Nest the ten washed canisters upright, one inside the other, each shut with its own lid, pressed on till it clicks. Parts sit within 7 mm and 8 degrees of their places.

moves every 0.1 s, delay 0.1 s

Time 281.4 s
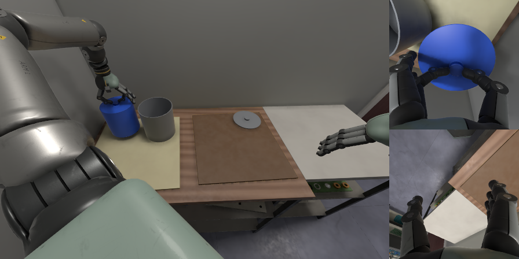C546 R606583300500600499424501565126t500425645i523574647m500574647r477574647e607498225 L406608402500600500407500464022t500524632i523422645m500485633r477414642e407518327 E540545

L501495497e503500503
Le503500503
hold
hold
hold
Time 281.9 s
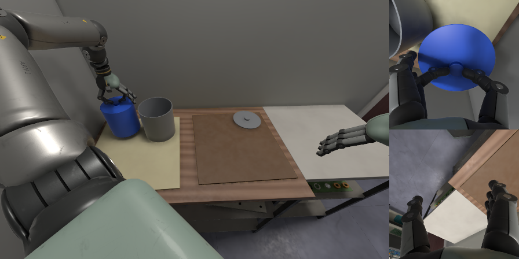C546 R606583300500600499424501565126t500425645i523574647m500574647r477574647e607498225 L406608402500600500407500464022t500524632i523422645m500485633r477414642e407518327 E540545

hold
hold
hold
hold
hold
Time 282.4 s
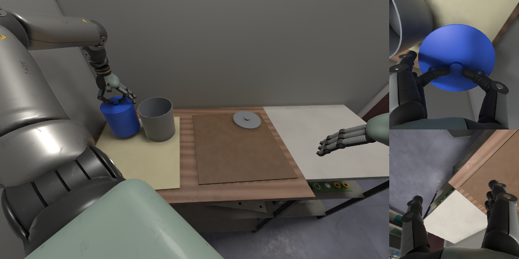C546 R606583300500600499424501565126t500425645i523574647m500574647r477574647e607498225 L406608402500600500407500464022t500524632i523422645m500485633r477414642e407518327 E540545

hold
hold
L501494497
L501492497m500527477
L500490497
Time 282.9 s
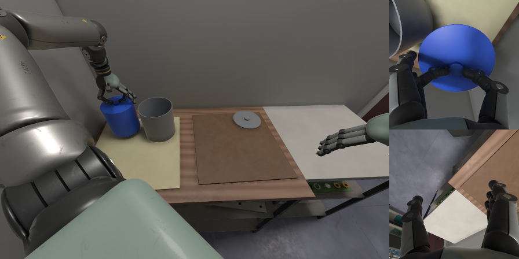C546 R606583300500600499424501565126t500425645i523574647m500574647r477574647e607498225 L406608402500600500407500464022t500524632i523422645m500485633r477414642e406518327 E540545

L500488498
L500485498
L500481497
L501477497
L501473497e512485500
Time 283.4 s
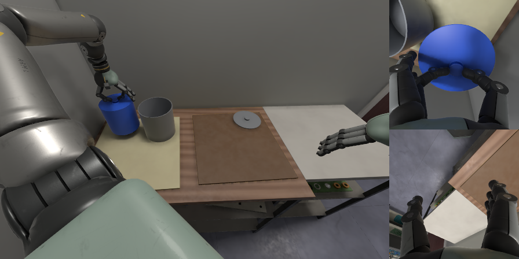C546 R606583300500600499424501565126t500425645i523574647m500574647r477574647e607498225 L406604402500600500407500464022t500524632i523422645m500485633r477414642e408515326 E540545

L500470497e516480500
L500467497e517481500
L500465497e516484501
L500464497e517486501
L500464497e518486502
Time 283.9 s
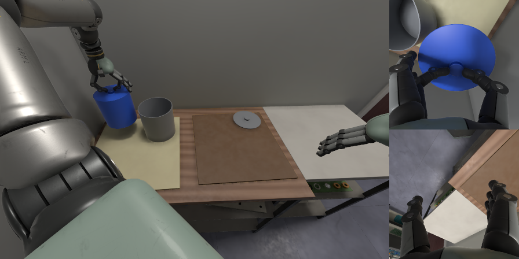C546 R606584300500600499424501565126t500425645i523574647m500574647r477574647e607498225 L406590402500600500407500464022t500524632i523422645m500485633r477414642e413507325 E540545

L501465497e519487503
L502466497e521486502
L503468497500499500500e523485501
L504471497e521489501
L506475497e518492501
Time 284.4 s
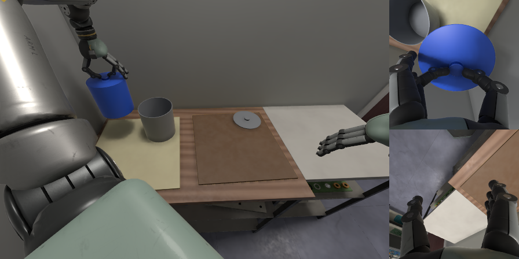C546 R606584300500600499424501565126t500425645i523574647m500574647r477574647e607498225 L407574402500600501407500464022t500524632i523422645m500485633r477414642e422499324 E540545

L507479496e515494502
L509483496e512495502
L512487496e510497501
L514490496e508498500
L514492496e506498499
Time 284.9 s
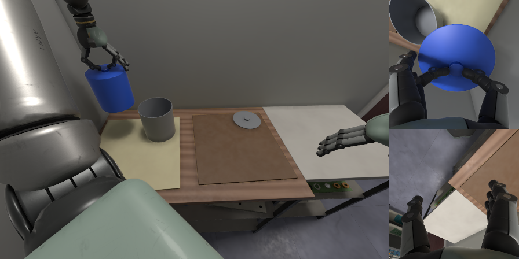C546 R606584300500600499424501565126t500425645i523574647m500574647r477574647e607498225 L411566402500600500407500464022t500524632i523422645m500485633r477414642e428495323 E540545

L513493496e505498500
L513494496e505499500
L511495497e505499501
L510495497e505500501
L508495496e504500501
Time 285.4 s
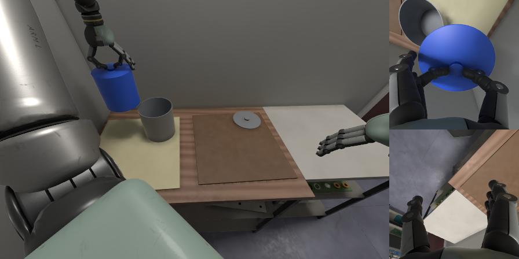C546 R606584300500600499424501565126t500425645i523574647m500574647r477574647e607498225 L418565401500600500407500464022t500524632i523422645m500485633r477414642e428493322 E540545

L506494496e504500501
L504494497e505500501
L503495497e505501503
Le504501503
hold
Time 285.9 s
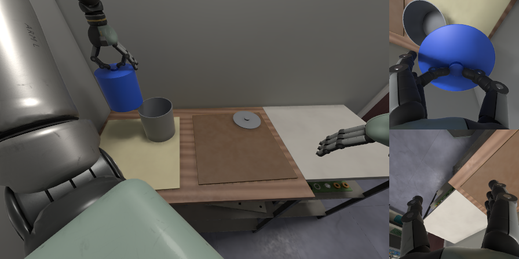C545 R606584300500600499424501565126t500425645i523574647m500574647r477574647e607498225 L421565401500600500407500464022t500524632i523422645m500485633r477414642e429493322 E540545

hold
hold
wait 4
L502495497
L504495497
L507495497
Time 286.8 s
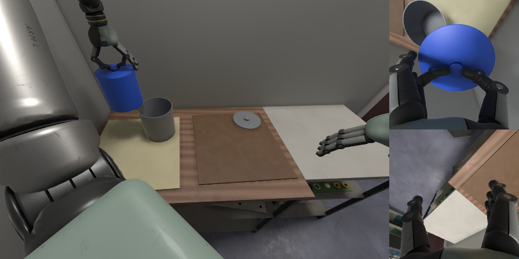C546 R606584300500600499424501565126t500425645i523574647m500574647r477574647e607498225 L421565401500600500407500464022t500524632i523422645m500485633r477414642e429493322 E540545

L510495496
L513495496
L517494496
L520495496
L522495496
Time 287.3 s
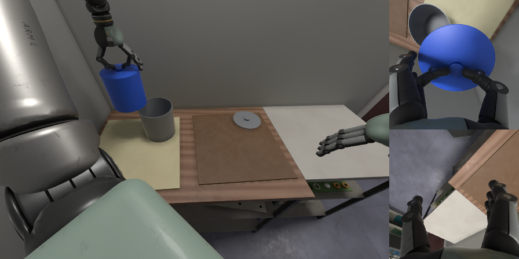C546 R606584300500600499424501565126t500425645i523574647m500574647r477574647e607498225 L428565401500600500407500464022t500524632i523422645m500485633r477414642e430492322 E540545

L523495496
L524495496
L524495496
L524495496
L524495496
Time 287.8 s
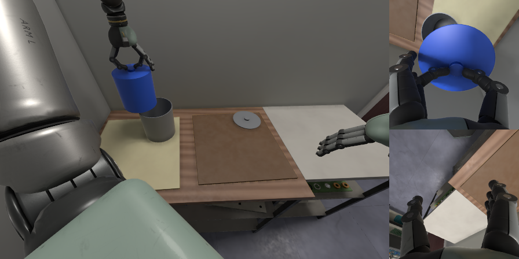C546 R606584300500600499424501565126t500425645i523574647m500574647r477574647e607498225 L440565400500600500407500464022t500524632i523422645m500485633r477414642e431491322 E540545

L523496496
L521496496
L518496496
L515496496
L511498497
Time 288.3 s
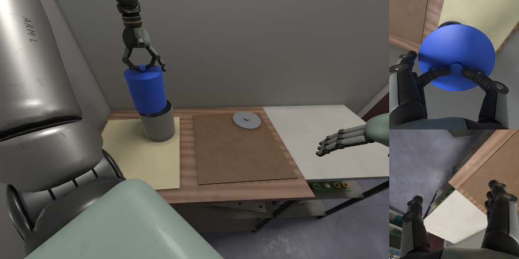C546 R605584300500600499424501565126t500425645i523574647m500574647r477574647e607498225 L451566399500600500407500464022t500524632i523422645m500485633r477414642e434491323 E540545

L507499497
L504499497
L502500497t500483490m500527476
L501501497
L501501497
